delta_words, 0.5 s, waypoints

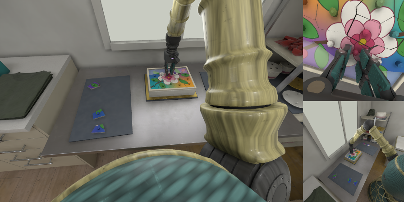R 122 550 732, 0 100 0, -99 0 -16, 22. Base. Head -32 50. Camera 1430, 0 77 64, 100 0 0

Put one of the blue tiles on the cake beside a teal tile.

R left 6 up 29 near 3 ccw 1 close 1 B500500500
